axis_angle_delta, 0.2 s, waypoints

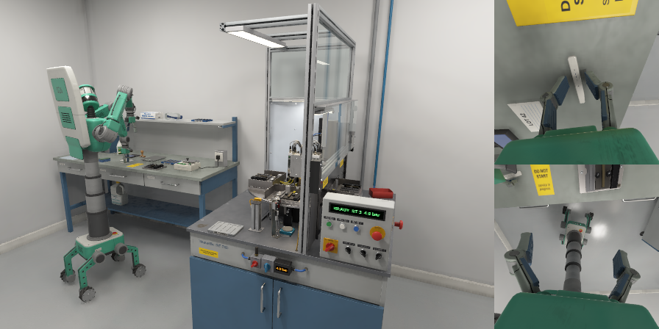R 396 62 427, 0 0 -100, 0 -100 0, 116. L 469 344 106, 0 0 -100, -91 -41 0, 30. Base. Camera -998 -2532 781, 73 65 -23, 66 -75 0

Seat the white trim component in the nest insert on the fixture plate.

right position: 0.0 0.0 0.0
left position: 0.0 0.0 -1.2; rotation: -0.84 -0.55 0.05 0.3
base: 0.0 0.0 0.0
